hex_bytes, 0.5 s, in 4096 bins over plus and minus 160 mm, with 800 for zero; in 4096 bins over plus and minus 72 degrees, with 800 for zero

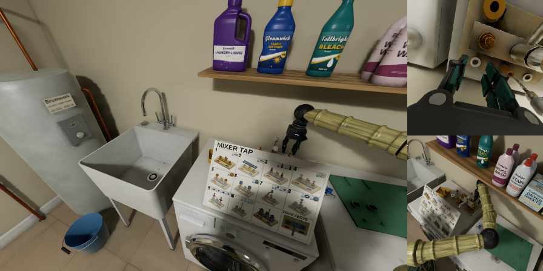R 501 532 648, 0 100 -1, -93 0 36, 40. Base. Camera 1476, 0 56 83, 100 0 0

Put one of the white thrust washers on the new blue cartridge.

8067FC8BC804807808A3F800800800
